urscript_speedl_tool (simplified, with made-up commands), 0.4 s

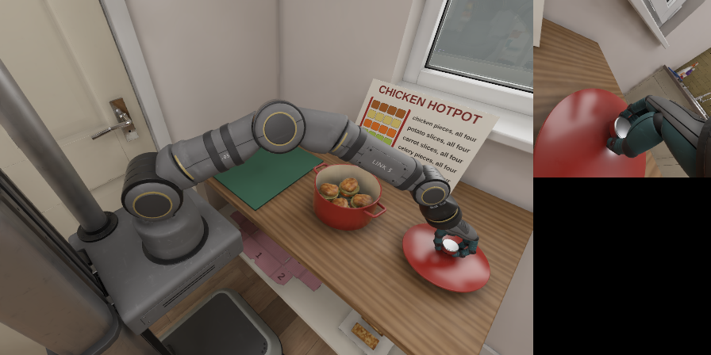R 400 566 361, 0 100 0, 95 0 -31, 21, tips 13 21 104, 18 57 106, 3 53 105. Base. Camera 625, -3 67 74, 100 4 0

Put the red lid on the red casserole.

speedl(in_tool([0.021, -0.044, -0.201, 0.00, 0.00, 0.00]), a=5)
rq_move(235)
set_thumb([0.000, 0.000, 0.000])
set_index([0.000, 0.000, 0.000])
set_middle([0.000, 0.000, 0.000])
set_base([0.000, 0.000, 0.000])
